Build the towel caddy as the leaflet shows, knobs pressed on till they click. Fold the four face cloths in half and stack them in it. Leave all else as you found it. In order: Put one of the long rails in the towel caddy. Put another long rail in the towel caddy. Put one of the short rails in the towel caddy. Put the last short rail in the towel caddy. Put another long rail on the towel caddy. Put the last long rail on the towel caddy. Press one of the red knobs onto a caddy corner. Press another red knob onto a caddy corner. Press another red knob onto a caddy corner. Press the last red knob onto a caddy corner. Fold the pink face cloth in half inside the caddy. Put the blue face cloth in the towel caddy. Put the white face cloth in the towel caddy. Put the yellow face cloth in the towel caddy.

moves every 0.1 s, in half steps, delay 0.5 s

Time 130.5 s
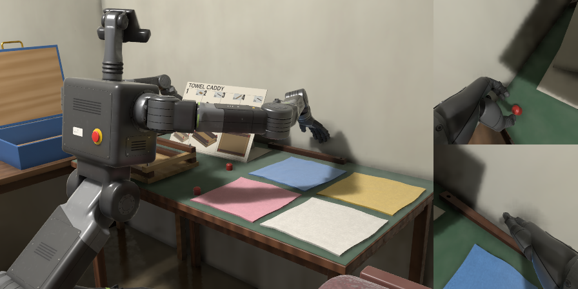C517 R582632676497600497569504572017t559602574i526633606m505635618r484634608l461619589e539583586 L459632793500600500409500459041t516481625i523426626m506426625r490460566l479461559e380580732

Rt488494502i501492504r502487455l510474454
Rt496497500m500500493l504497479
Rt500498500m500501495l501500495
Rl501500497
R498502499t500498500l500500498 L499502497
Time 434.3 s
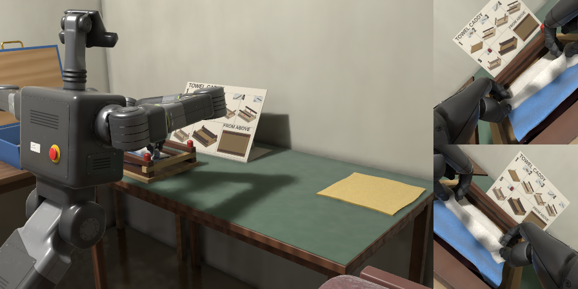C517 R437627660508599511557486581000t518543622i524559625m506558625r490543556l478541551e491571602 L405627693507600505419509443000t516458623i524442625m506444625r490457556l478458551e303575674

R494506492 L492506491
L496502492503500499500
hold
R501498496 L501498496500500500500
L501498498
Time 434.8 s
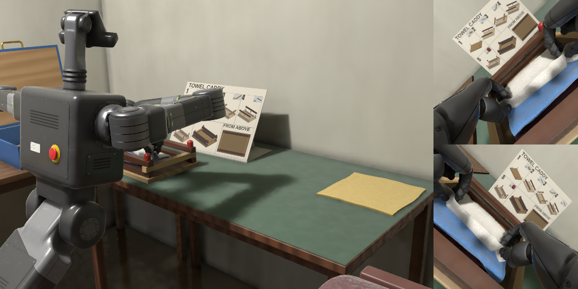C517 R435629658507599510557488581000t518543622i524559625m506558625r490543556l478541551e490573602 L403629692508599505419510443000t516458623i524442625m506444625r490457556l478458551e301575672

hold
hold
R497496495
R496494492
R495494490
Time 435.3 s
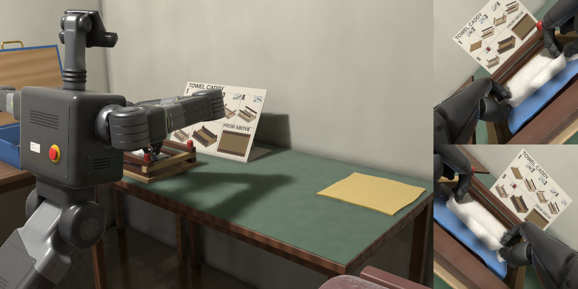C517 R435630657507599510557488581000t518543622i524559625m506558625r490543556l478541551e490573603 L402630691509599506419511443000t516458623i524442625m506444625r490457556l478458551e300575671

R495494490
R496496492
hold
R499498497
hold
hold
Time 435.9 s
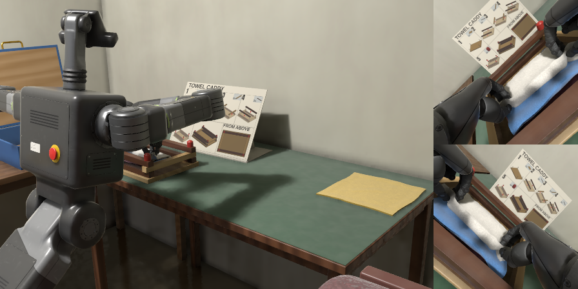C517 R434629657507599510557488581000t518543622i524559625m506558625r490543556l478541551e490573603 L402630691509599506419510443000t516458623i524442625m506444625r490457556l478458551e300575671

hold
R501500496 L501500498
R501502496 L501502498
R501502498t500515493i498489496m500490495r500499502l500500501 L499504497t502483493i497511496m500509496r500501502l501500501
R501502498t498501499i499496499m500497499r500498506l501498505 L499502497t500497499i499504499m500502499r500502507l501503503
Rt497489502i499503500m501505500 Lt499510501i500495499m501493500r500502506l501502507
Rt497487502i499504500m501506500l501498507 Lt499512502i500495500m501492500
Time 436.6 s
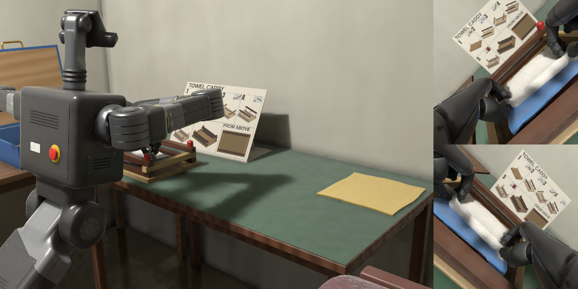C517 R433629656507599510557488581000t518543622i524559625m506558625r490543556l478541551e489573603 L402630691509599506419510443000t516458623i524442625m506444625r490457556l478458551e300575671

Rt497487502i500505500m501506500r500500502 Lt499513502i500494500m501493500r500500502l500500504
Rt499494501m500503501r500500502l500500503 Lt500508501i500497500m500497500r500500502
Rt500499500i500501500m500500501r500500502 Lt500502500i500499500r500500502l500500502
Rt500499500i500502500m500502500r500500502 Lt500501499i500499500m500499500r500500502
Rt500498500i500503501m500503500r500500502 Lt500501499i500497500m500497500r500500502
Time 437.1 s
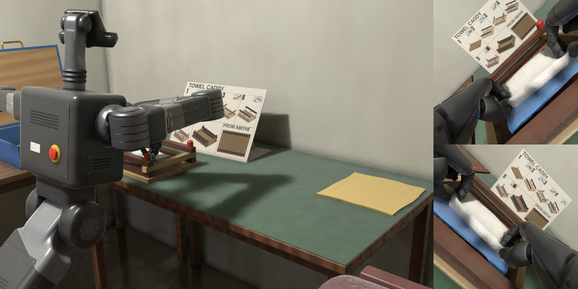C517 R433630656507599510557488581004t517540623i524559625m506559625r490541561l479540555e489573603 L402631691509599506419510443003t516460623i524441626m506442625r490459561l479461554e300575671

Ri500503500 Lt500502500
hold
Rt500498500i500501500m500501500r500500501 Lt500503500i500497500m500497500
Rt500497500i500503500m500503500 Lt500503500i500497500m500496500
hold
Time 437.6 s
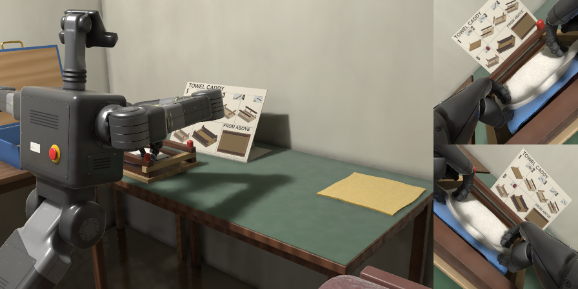C517 R433630656507599510557488581021t515529625i524565625m507565625r490541564l478539559e490573603 L402631691509599506419510443021t515472624i524436625m507436625r490459565l478461560e300575671

L501498498
hold
hold
Rt500498500i500501500m500501500 Lt500501500i500499500
hold
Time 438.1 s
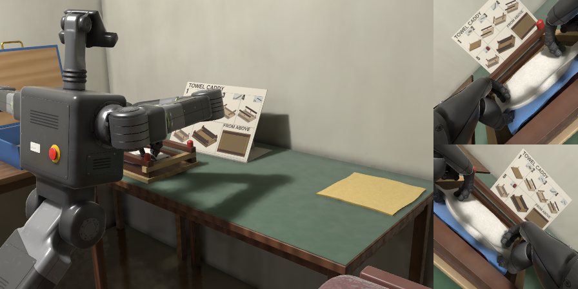C517 R433630656507599510557488581028t515525625i524568625m507569626r490541566l479539559e490573603 L402631691509599506419510443029t515475624i524431625m507431625r490460566l478461560e300575671

Ri500501500 Li500499500
hold
L501496496
R501490498 L499488496
R501482498499500502500t501498500i500502500m500502500 L499480496t500503500i500498500m500497500
R501476498497500501500 L497476497499500502500
R503476499497500501500 L497474497i500497500
R503476499497500501500t500497500i500503500m500503500 L497474497499500502500t501503500i500497500m500497500
R503476499497500503500t500498500i500502500m500502500 L499474496499500502500i500497500
R504476501t500496500i500504500m500504500 L499474497499500502500t500504500i500496500m500496500
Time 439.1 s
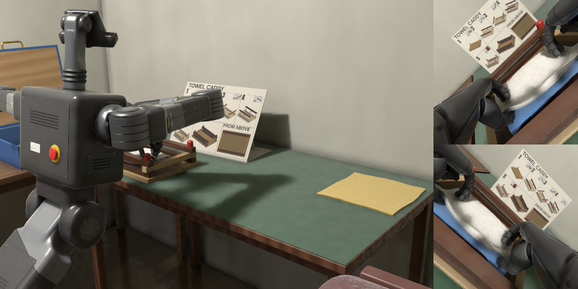C517 R433630656507599510557488581033t514523625i524571625m507571626r490541566l479539559e490573603 L402631691509599506419510443032t515477624i524429625m507430625r490460566l478461560e300575671

R506476502497500503500t500498500i500502500m500502500 L501472498499500504500t500503500i500498500
R507472504497500503500t500496500i500504500m500504500 L502470501t500504500i500496500m500496500
R507470504497500503500t500498500i500501500m500501500 L506468502497500503500i500498500m500498500
R510466507497500503500t500495500i500505500m500505500 L509466505497500503500t500504500i500496500m500496500
R512466508495500503500t500498500i500502500m500501500e503490497 L510464507496500505500i500498500m500498500
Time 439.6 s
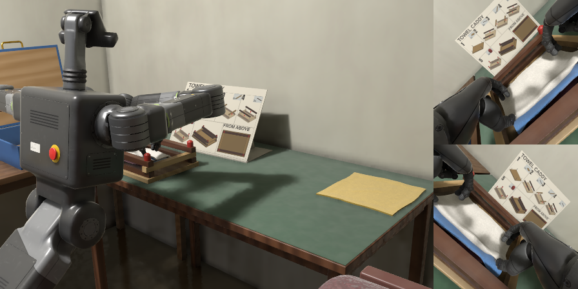C517 R434624656505600508557491582040t515519625i524574625m507574626r490541566l479539559e490570602 L401625690507600505418509443040t515481624i524425625m507425625r490460566l478461560e299575671

R515462513495500503500t500495500i500505500m500505500e503492497 L513460511496500505500t500505500i500496500m500496500
R517460514494500504500t500498500i500501500m500501500e504486495 L517460514496500507500t500502500i500498500m500498500
R515466511t500496500i500504500m500504500 L515464511t500503500i500496500m500497500e525486519
R511476506497500501500 L511476506499500504500t500502500
R504488501 L504488501
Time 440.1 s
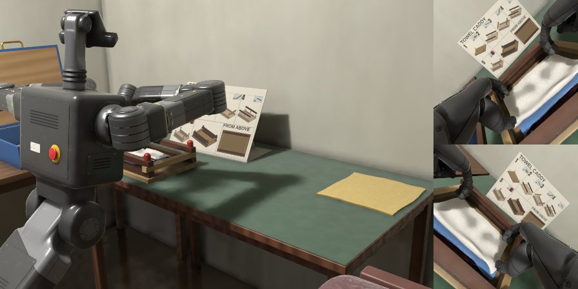C517 R435617658503600505557495582048t515515625i524578625m507578626r490541566l479539559e492566601 L402618691505600503418506443049t515485624i524421625m507421625r490460566l478461560e301574672

hold
hold
hold
hold
R516496488 L516496488
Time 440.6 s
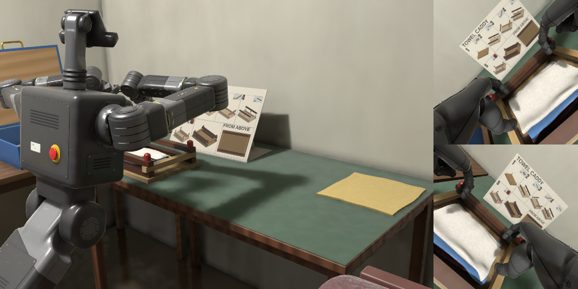C517 R439609661500600500557499582058t515510625i524583625m507583626r490541566l479539559e493563599 L405609694500600500418500443058t515490624i524416625m507416625r490460566l478461560e307572677

R534496479 L534494479
R554494469 L554494469
R566494465499500502500 L566494465
R572494460 L572492460e576484537
R574494461 L572492460
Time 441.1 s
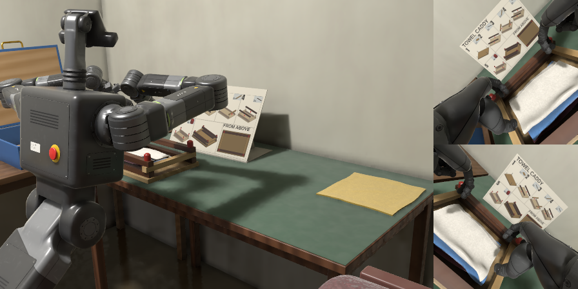C517 R439609661501600500557500582060t515510625i524584625m507584626r490541566l479539559e493563599 L406609694500600500418500442060t515491624i524415625m507416625r490460566l478461560e307572677

R572494460 L572492460
R572492460 L572494458
R570494458 L572494458
R572494460 L570494459
R571496462 L569494461e585486511
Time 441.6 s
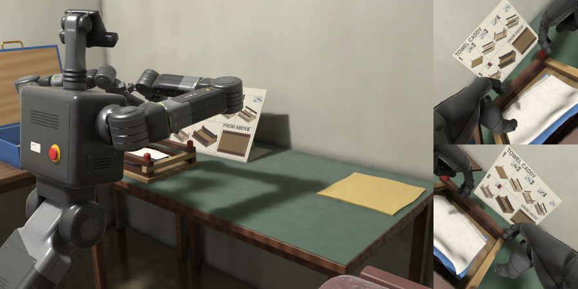C517 R454608653500600500557500582060t515510625i524584625m507584626r490541566l479539559e504563588 L421608687500600500418500442060t515491624i524415625m507416625r490460566l478461560e321570685

R571496462 L571496462e589488505
R572498460 L571498462e588490501
R571498462 L571500462e585492496
R573500463 L573500463
R572502464 L571502462
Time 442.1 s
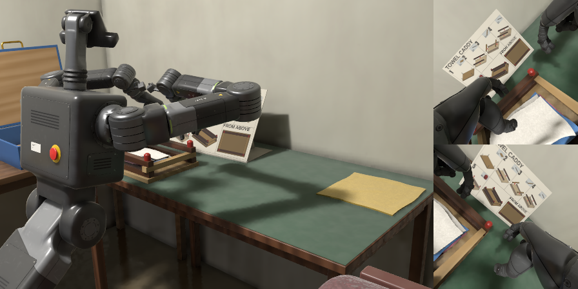C517 R473607643500600500557500582060t515510625i524584625m507584626r490541566l479539559e515564569 L439607677500600500418500442060t515491624i524415625m507416625r490460566l478461560e344567692

R572504464 L571504462
R570502464 L570502464
R570502464 L570502464
R570504464 L568504465e574494471
R570506466 L570506466
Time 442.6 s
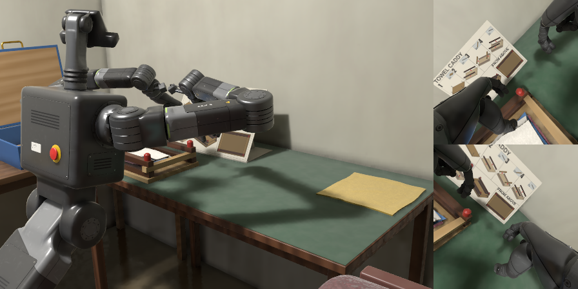C517 R492607634500600500557500582060t515510625i524584625m507584626r490541566l479539559e521567549 L458607668500600500418500442060t515491624i524415625m507416625r490460566l478461560e366564692

R570508466 L570506466
R569512468 L569512468
R571516468 L569518470
R571520470 L568522471
R568522471 L568522471e561512454
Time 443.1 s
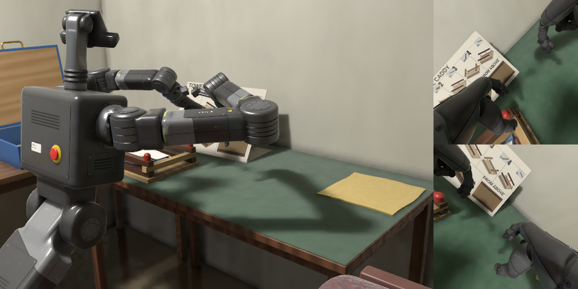C517 R511609625500600500557500582060t515510625i524584625m507584626r490541566l479539559e521570531 L477609658499600500418500442060t515491624i524415625m507416625r490460566l478461560e387564686

R568522471 L568522471e560510450
R568522471 L568522471e559514448
R568526471501500498500 L566526471e556520444
R565530475 L564530472501498498500e553522441
R560538475503500499500 L559538475501498496500e548526442
